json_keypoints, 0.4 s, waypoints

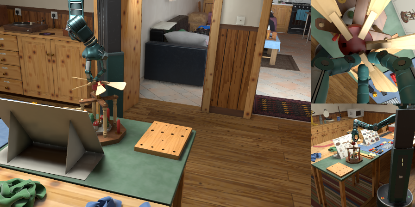R 136 558 1055, 6 2 -100, 97 -22 6, 11, tips 0 -12 151, 15 8 153, -10 6 150. Base. Camera 473 1877 1502, -41 -83 -38, -90 43 5
{"arm": {"points": [128.9, 556.3, 1175.2, 121.5, 561.8, 1054.5, 151.4, 555.0, 1056.3], "thumb": [0.0, -12.2, 150.9], "index": [14.7, 8.5, 152.5], "middle": [-10.2, 5.9, 150.4]}, "base": [0.0, 0.0, 0.000]}

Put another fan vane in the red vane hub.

{"arm": {"points": [129.4, 557.0, 1175.2, 121.0, 561.6, 1054.6, 151.2, 555.1, 1056.2], "thumb": [0.0, -15.2, 151.9], "index": [12.7, 7.5, 151.5], "middle": [-12.2, 6.9, 151.4]}}
